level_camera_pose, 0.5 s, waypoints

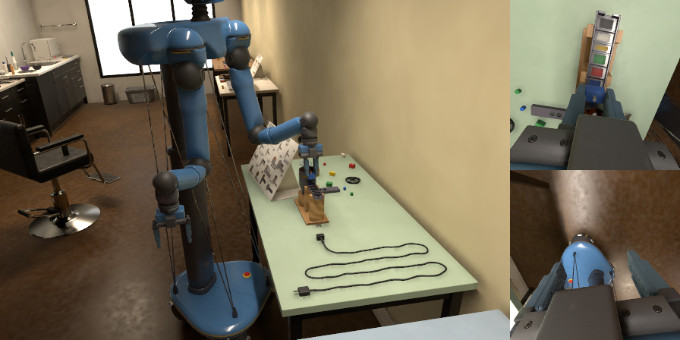R -317 748 1140, 0 100 0, -97 0 -23, 94. L 209 692 1536, 3 99 -15, -99 1 -13, 29. Base. Camera 886, -2 40 92, 100 5 0
R421687535500600500403500477094 L552673634503599485401501487029 B500500500

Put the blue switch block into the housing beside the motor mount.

L552680634502599486401500487000
